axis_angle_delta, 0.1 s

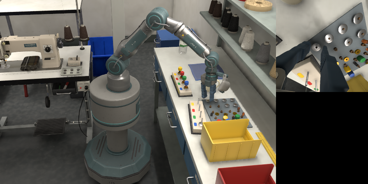R 616 -157 42, 11 -9 -99, 77 -63 14, 35. Camera 357 -1580 1025, -10 82 -56, 99 12 0

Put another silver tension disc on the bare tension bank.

position: 0.1 0.0 -0.7
